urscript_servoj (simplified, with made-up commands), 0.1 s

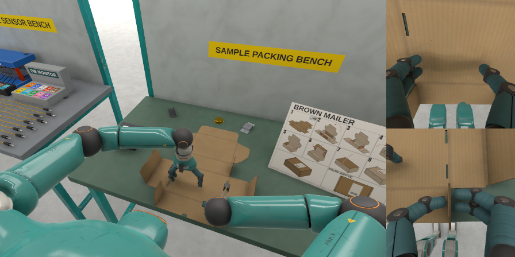R joints 79 54 -94 131 -148 77 17, 405 -130 41, 51 3 -86, 1 -100 -3, 11, tips 0 -15 128, 12 13 130, -12 13 130. L joints 78 30 -70 82 -106 83 -24, 485 33 33, 0 -3 -100, -1 -100 3, 98, tips 0 58 146, 12 -56 147, -12 -57 146. Torso joints 473. Base. Camera 14 -173 752, 71 26 -65, 34 -94 -1
right: servoj([1.3789, 0.9445, -1.6447, 2.2894, -2.5838, 1.3475, 0.2960])
right: rq_move(233)
right: set_thumb([0.000, -0.015, 0.128])
right: set_index([0.012, 0.013, 0.130])
right: set_middle([-0.012, 0.013, 0.130])
left: servoj([1.3690, 0.5300, -1.2288, 1.4271, -1.8511, 1.4547, -0.4224])
left: rq_move(57)
left: set_thumb([0.000, 0.058, 0.146])
left: set_index([0.012, -0.056, 0.147])
left: set_middle([-0.012, -0.057, 0.146])
set_torso([0.473])
set_base([0.000, 0.000, 0.0000])

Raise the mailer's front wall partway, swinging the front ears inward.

right: servoj([1.3613, 0.9345, -1.6561, 2.3037, -2.6550, 1.3784, 0.3230])
right: rq_move(228)
right: set_thumb([0.000, -0.016, 0.129])
right: set_index([0.012, 0.015, 0.131])
right: set_middle([-0.012, 0.015, 0.131])
left: servoj([1.3841, 0.4813, -1.2488, 1.3676, -1.8643, 1.4606, -0.4245])
left: set_index([0.012, -0.057, 0.147])
left: set_middle([-0.012, -0.058, 0.147])
